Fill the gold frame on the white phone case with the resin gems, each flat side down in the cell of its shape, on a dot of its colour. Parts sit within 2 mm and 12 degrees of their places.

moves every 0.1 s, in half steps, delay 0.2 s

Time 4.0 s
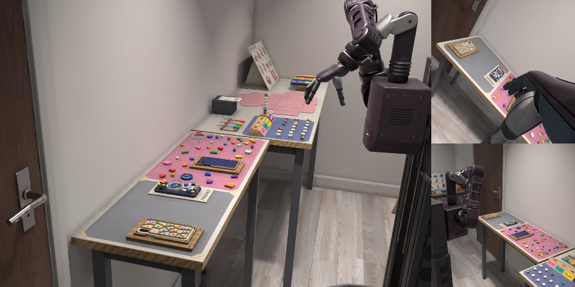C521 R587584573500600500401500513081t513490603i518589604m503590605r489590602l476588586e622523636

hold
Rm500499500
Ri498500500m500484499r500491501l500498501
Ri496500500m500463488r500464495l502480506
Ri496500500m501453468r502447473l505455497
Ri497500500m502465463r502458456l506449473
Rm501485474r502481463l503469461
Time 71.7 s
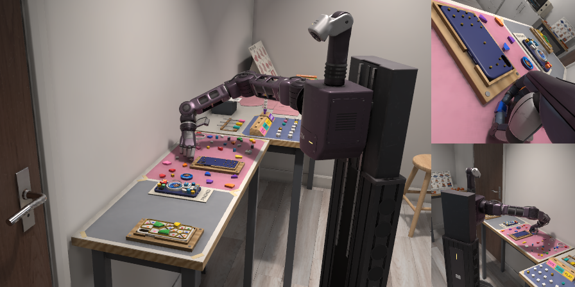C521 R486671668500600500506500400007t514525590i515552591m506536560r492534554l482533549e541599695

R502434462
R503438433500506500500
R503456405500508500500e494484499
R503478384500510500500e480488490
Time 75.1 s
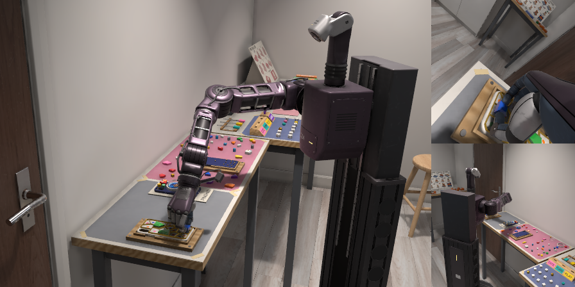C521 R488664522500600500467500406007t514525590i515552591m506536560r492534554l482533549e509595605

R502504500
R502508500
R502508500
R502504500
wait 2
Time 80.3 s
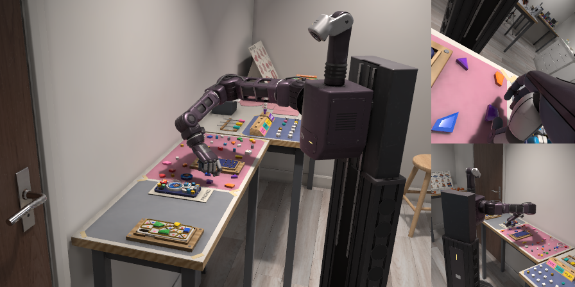C521 R503664615500600499578500438019t514517591i514562592m506536562r492534555l482533550e521600677

R501524496500500500500
R502510498
hold
hold
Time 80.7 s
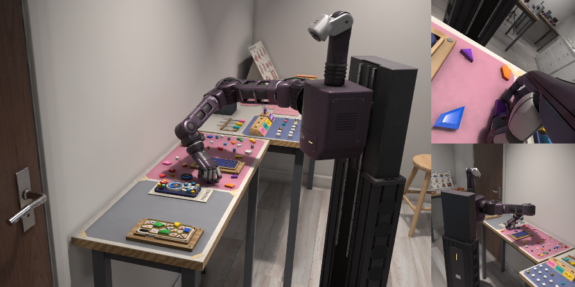C521 R503671615500600500578500438019t514517591i514562592m506536562r492534555l482533550e521603675

Rt500505500i500495500
hold
Ri500495500
Ri500495500
Rt500497500i500499500
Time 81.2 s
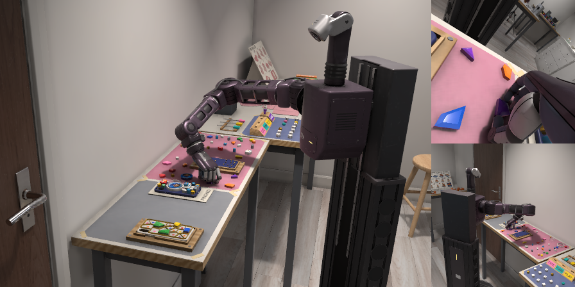C521 R503671615500600500578500438013t514521591i514558592m506536562r492534555l482533550e521603675

Rt500498499m500500499r500500499l501500500
Rt500501499i500498499l501500499
Rm500500498
Rr500501499
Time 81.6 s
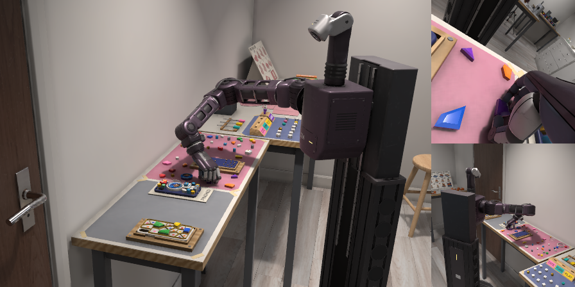C521 R503671615500600500578500438014t514520590i514556592m506537562r492534555l482533549e521603675

hold
hold
R500480498
R499460496500502500500
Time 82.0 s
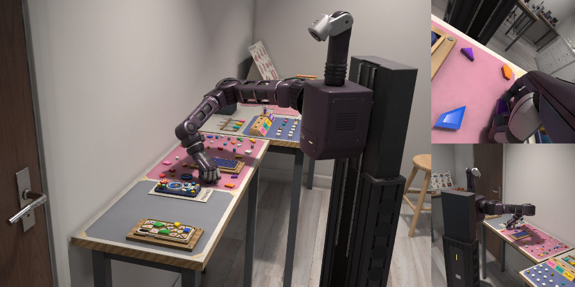C521 R503671615500600500578500438012t514521590i514556592m506537560r492534554l482533549e521603675

R495440483500514500500
R491432465500528500500e496468499
R483446442500544500500
R478468424500558500500
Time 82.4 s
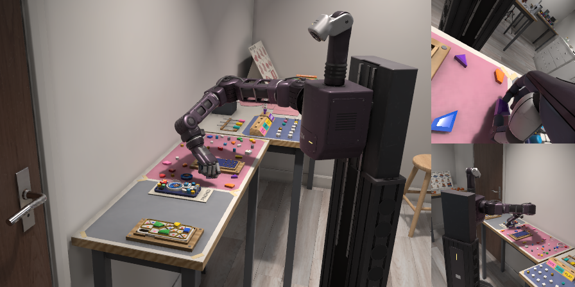C521 R502662613500600500574500432012t514521590i514556592m506536560r492534554l482533549e521598676

R476486416500566500500
R473496413500570500500e478484469
R473500413500570500500
R471500413500570502500
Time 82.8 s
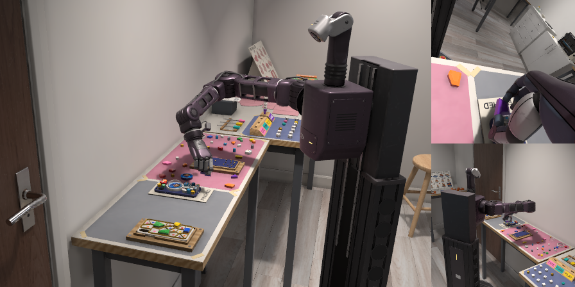C521 R497656598500600501540501408012t514521590i514556592m506536560r492534554l482533549e517595671

R473500413500568502500
R474500413500568502500
R476500416500566500500e472480427
R476500416500566502500e475504430
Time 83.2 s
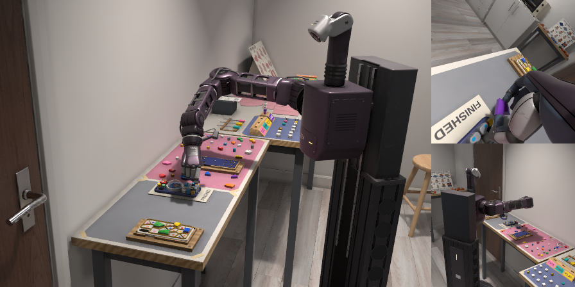C521 R491656580500600501491501400012t514521590i514556592m506536560r492534554l482533549e511588659

R472502415500570502500e477518422
R469500412497572504500
R469498408499572504500
R471498409500572502500
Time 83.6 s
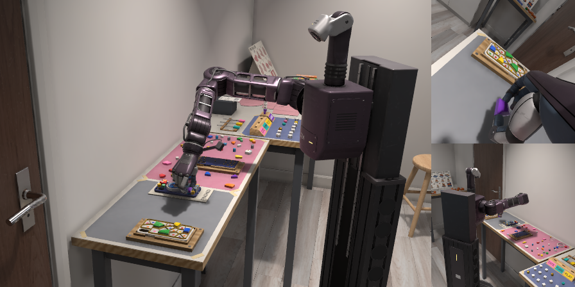C521 R486656563501600501446501416012t514521590i514556592m506536560r492534554l482533549e506590642

R473500411500570502500
R471502411500570502500e512516368
R471502411502570502500
R473502413502570502500e540534359
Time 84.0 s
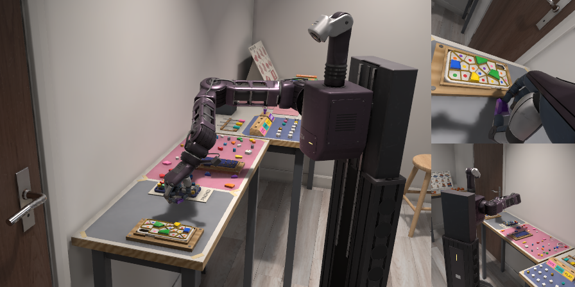C521 R479656544501600500412501453012t514521590i514556592m506536560r492534554l482533549e506594618

R480512427502560502500e549546375
R486526446502546502500
R492532468500528502500
R497530485500512502500
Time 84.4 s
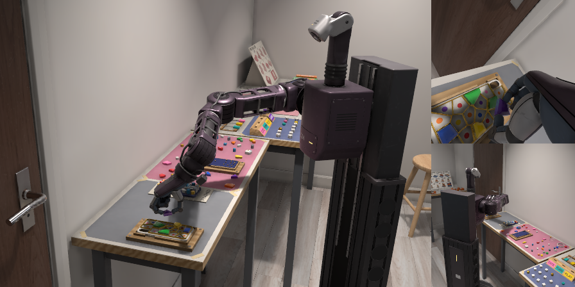C521 R474657529501600500400501492012t514521590i514556592m506536560r492534554l482533549e513600597

R501520496
R502508500
R502502500
hold
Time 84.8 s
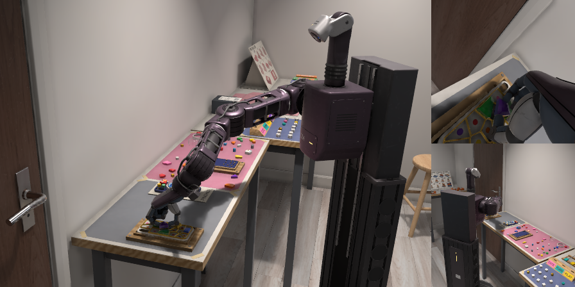C521 R473663524500600500400500505012t514521590i514556592m506536560r492534554l482533549e519605587

hold
R502504500
R502510500
R502510500
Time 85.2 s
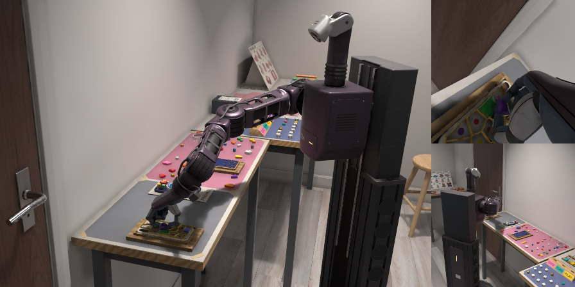C521 R473664525500600500400500505012t514521590i514556592m506536560r492534554l482533549e519605587

hold
hold
R502500500500502500500
hold
hold
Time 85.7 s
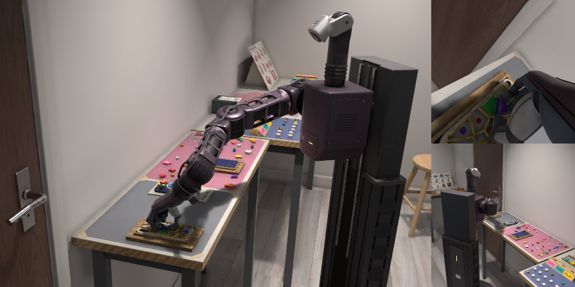C521 R473665525500600500400500505012t514521590i514556592m506536560r492534554l482533549e519606587

hold
hold
hold
R502498502
